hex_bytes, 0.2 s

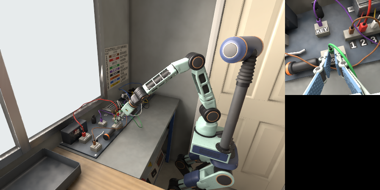R -144 604 934, -54 81 23, 39 0 92, 12. Base. Camera 678, 1 40 91, 100 -3 0

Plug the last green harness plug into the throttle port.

7F67FF809800800800FFF800800800
